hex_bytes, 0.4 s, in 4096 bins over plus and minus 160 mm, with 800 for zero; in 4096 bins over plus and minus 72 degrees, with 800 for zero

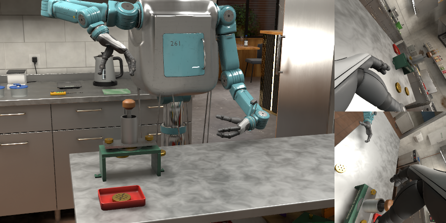R -182 214 1494, -3 95 -32, 100 1 -7, 96, tips 15 -10 123, 21 104 124, 4 104 125. L 222 459 1691, -99 -13 -1, 3 -31 95, 96, tips 15 12 123, 21 -106 124, 4 -106 125. Base. Camera 556, 0 23 97, 100 -1 0

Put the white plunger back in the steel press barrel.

done
